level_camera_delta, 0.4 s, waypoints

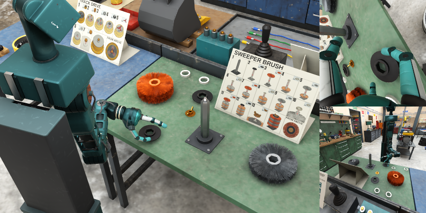R -121 1163 1144, 69 72 -8, -68 68 28, 133, tips 0 -85 152, 29 16 153, -92 53 141. Base. Camera 1217, -5 66 75, 100 7 0

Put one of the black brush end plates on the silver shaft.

R498524498500500500499t500501500i500500500m500500500 B500500500
